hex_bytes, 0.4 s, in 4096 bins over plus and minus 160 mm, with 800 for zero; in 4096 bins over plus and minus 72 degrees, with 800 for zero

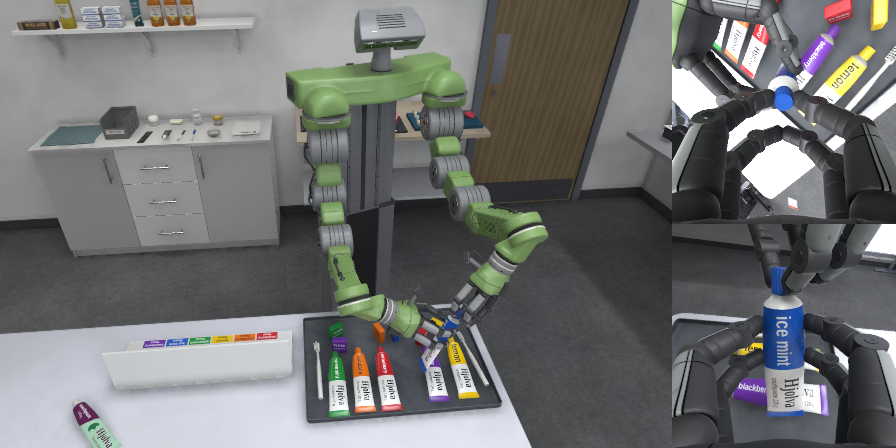R 253 851 820, 89 45 5, 12 -13 -98, 29, tips 18 -23 146, 18 23 146, -18 25 146, -18 -26 146. L 295 804 815, -44 89 -14, 70 44 56, 12, tips 18 13 146, 18 -14 146, -18 -6 143, -18 4 143. Base. Camera 1005, -1 55 84, 100 1 0

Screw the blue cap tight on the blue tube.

800800800800800800E2580080080080080080080080080080080080085174C8097FF7F1D86FFF800800800800800800800800800800800800800800800
